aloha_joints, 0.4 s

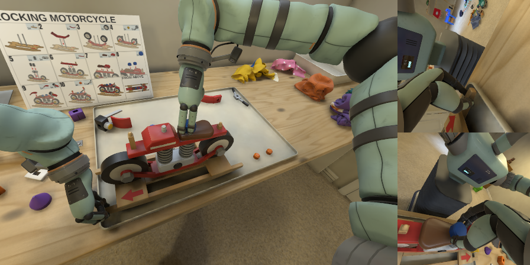R joints 126 68 -96 96 -65 109 49, 467 -157 199, -1 -1 -100, -82 58 0, 24, tips 13 21 104, 20 57 106, 5 57 105. L joints 138 38 -136 103 -165 -68 -145, 415 53 32, -1 -34 -94, 100 -2 0, 0, tips 13 -31 104, 13 -49 105, 5 -38 53. Torso joints 114. Base. Head -25 31. Camera 238 -40 452, 58 -37 -73, -41 -90 13
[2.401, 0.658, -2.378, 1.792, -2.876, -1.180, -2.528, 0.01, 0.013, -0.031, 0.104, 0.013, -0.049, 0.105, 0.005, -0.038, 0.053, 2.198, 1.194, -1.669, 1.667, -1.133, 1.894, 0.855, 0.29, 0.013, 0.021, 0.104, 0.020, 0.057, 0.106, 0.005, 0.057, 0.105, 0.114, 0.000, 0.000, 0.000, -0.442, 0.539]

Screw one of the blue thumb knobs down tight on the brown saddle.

[2.399, 0.656, -2.378, 1.789, -2.875, -1.182, -2.527, 0.00, 0.014, -0.047, 0.098, 0.016, -0.034, 0.098, 0.005, -0.038, 0.053, 2.183, 1.429, -1.642, 1.909, -1.011, 1.339, 1.707, 0.11, 0.014, 0.037, 0.100, 0.019, 0.049, 0.103, 0.005, 0.050, 0.102, 0.114, 0.000, 0.000, 0.000, -0.441, 0.539]
